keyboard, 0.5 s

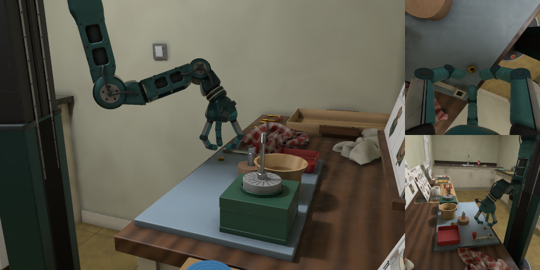R 51 328 1021, -1 100 -1, -91 0 42, 30, tips 0 -23 136, 19 11 136, -20 12 136. Base. Camera 380, 0 27 96, 100 2 0

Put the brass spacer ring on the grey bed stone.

> f12
